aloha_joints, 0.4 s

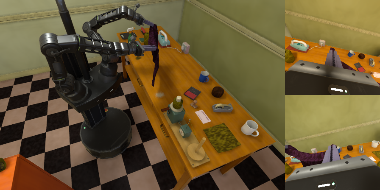R joints -47 18 13 116 7 -14 -20, 385 321 1267, 44 87 -21, 89 -46 -1, 4. L joints -1 -72 -20 131 -77 60 36, 155 608 1266, 45 76 -48, 86 -51 -1, 5. Torso joints 586. Camera 908 -446 1823, -42 52 -74, 78 63 0
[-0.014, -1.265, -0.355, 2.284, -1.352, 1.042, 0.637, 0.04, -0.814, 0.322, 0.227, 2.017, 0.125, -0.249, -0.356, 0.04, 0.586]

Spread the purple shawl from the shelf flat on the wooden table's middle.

[0.033, -1.103, -0.526, 2.203, -1.604, 0.971, 0.894, 0.00, -0.826, 0.671, 0.303, 1.692, -0.018, -0.282, -0.320, 0.00, 0.585]
